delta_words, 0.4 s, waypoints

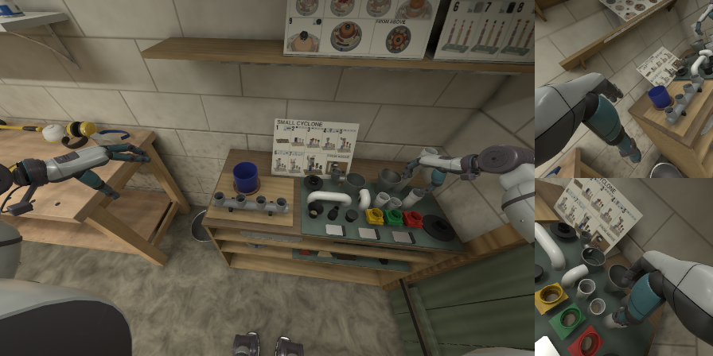R 607 561 464, 0 100 0, -29 0 96, 63, tips 22 17 153, 30 100 155, 6 100 155. L -435 419 373, 24 91 34, -54 41 -74, 119, tips 21 14 152, 30 -130 154, 6 -130 154. Base. Camera 754, 0 75 66, 100 0 0

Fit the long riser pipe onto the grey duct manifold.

R right 45 down 23 near 8 cw 1t500500500i500500500m500500500 L right 0 tipaway 0 B500500500
